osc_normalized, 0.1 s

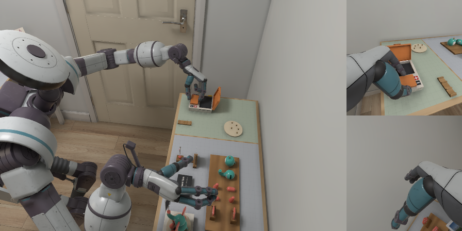R 706 -321 1108, 90 40 -20, 42 -90 8, 119, tips 21 -14 152, 30 130 154, 6 130 155. L 752 330 828, -10 -54 -84, -99 16 1, 20, tips 22 -28 153, 23 -83 155, 9 -54 85. Base. Camera 620 -791 1874, 1 69 -73, 100 -1 0

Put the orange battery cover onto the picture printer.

[0.000, 0.000, 0.000, 0.000, 0.000, 0.000, -1.00, 0.000, 0.000, 0.000, 0.000, 0.000, 0.000, 0.000, 0.000, 0.000, 0.000, 0.000, 0.000, 0.000, 0.000, 0.000, 0.64, -0.005, 0.017, 0.000, 0.000, -0.014, -0.002, 0.000, 0.000, 0.000, 0.000, 0.000, 0.000]
